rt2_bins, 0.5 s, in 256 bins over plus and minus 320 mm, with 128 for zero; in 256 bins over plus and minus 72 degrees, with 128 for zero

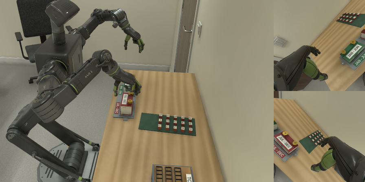R 390 -248 215, 0 1 -100, 97 25 0, 80, tips 15 -1 124, 24 94 125, 6 94 125, -10 41 66, -21 39 59. L 391 249 214, -1 0 -100, -97 26 1, 80, tips 15 1 124, 24 -94 125, 6 -94 125, -10 -40 66, -22 -39 60. Base. Camera 469 -1238 880, -2 84 -55, 100 5 3

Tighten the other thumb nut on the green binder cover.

1 128 128 128 128 128 128 42 128 128 128 128 128 128 128 128 128 128 128 128 128 128 128 128 128 128 128 128 128 42 128 128 128 128 128 128 128 128 128 128 128 128 128 128 128 128 128 128
